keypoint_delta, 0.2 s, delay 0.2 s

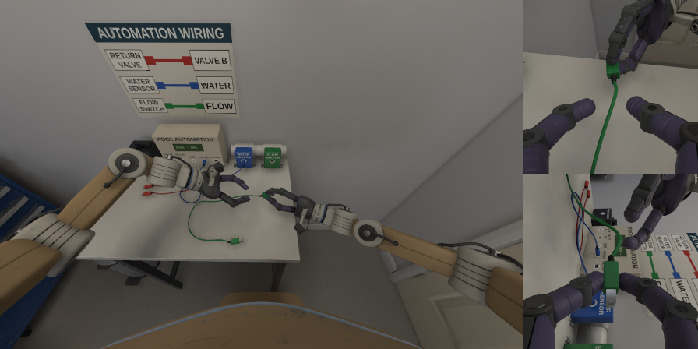R 25 488 332, -91 3 40, 0 -100 7, 8, tips 0 -13 146, 0 12 146. L -54 462 326, 81 58 14, 17 0 -98, 27, tips 0 22 146, 0 -22 146. Base. Head 0 49. Camera 592, 0 75 66, 100 0 0

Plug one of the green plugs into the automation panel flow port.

R485503501503484507503501503t500511495i500482492 L499500500499500506500500497i500500500 B500500500
